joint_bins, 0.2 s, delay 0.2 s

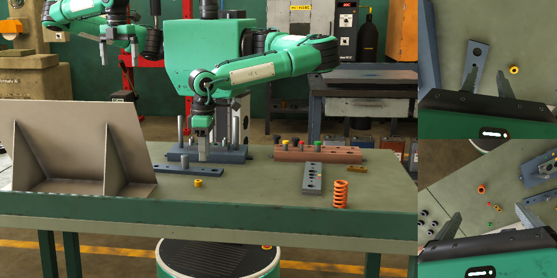R joints 113 38 -88 112 -67 98 -104, 484 -132 308, 0 0 -100, 0 100 0, 110. L joints 92 44 -101 95 91 -80 -24, 622 242 70, -1 0 -100, 97 26 -1, 38. Torso joints 633. Base. Camera 1781 804 474, -87 -41 -27, -42 91 -2

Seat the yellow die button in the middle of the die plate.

128 128 128 128 128 128 128 255 124 122 129 112 128 129 118 88 128 128 128 128
